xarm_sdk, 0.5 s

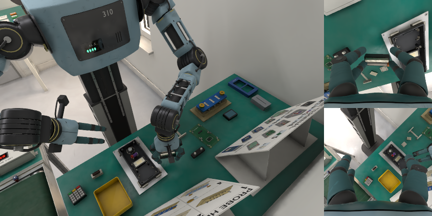R 283 -202 271, -38 39 -84, 71 70 0, 112, tips 19 -66 131, 19 66 131, -19 66 131, -19 -66 131. L 421 17 82, 0 0 -100, -45 -89 0, 50, tips 19 33 131, 19 -33 131, -19 -34 131, -19 34 131. Base. Camera 726 -189 741, -57 37 -73, 60 80 -6
right.set_servo_cartesian([282.7, -201.9, 270.6, -179.7, -32.9, 134.2])
right.set_gripper_position(850)
right.move_thumb(18.6, -66.0, 131.1)
right.move_index(18.6, 65.9, 131.1)
right.move_middle(-18.6, 66.0, 131.1)
right.move_ring(-18.6, -65.9, 131.1)
left.set_servo_cartesian([420.9, 17.4, 82.5, -180.0, 0.3, -26.8])
left.set_gripper_position(381)
left.move_thumb(18.6, 33.2, 131.3)
left.move_index(18.6, -33.0, 130.7)
left.move_middle(-18.6, -33.7, 131.0)
left.move_ring(-18.6, 34.1, 131.1)
base.move(0.0, 0.0, 0.0)

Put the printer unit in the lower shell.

right.set_servo_cartesian([282.7, -202.0, 270.6, -179.9, -33.0, 134.3])
right.move_thumb(18.6, -65.8, 131.2)
right.move_index(18.6, 65.7, 131.2)
right.move_middle(-18.6, 65.7, 131.2)
right.move_ring(-18.6, -65.7, 131.2)
left.set_servo_cartesian([422.9, -76.6, 76.3, -180.2, -0.1, -1.6])
left.set_gripper_position(382)
left.move_thumb(18.6, 33.2, 130.6)
left.move_index(18.6, -33.3, 130.7)
left.move_middle(-18.6, -24.0, 129.2)
left.move_ring(-18.6, 25.0, 129.5)
base.move(0.1, 0.0, 0.0)
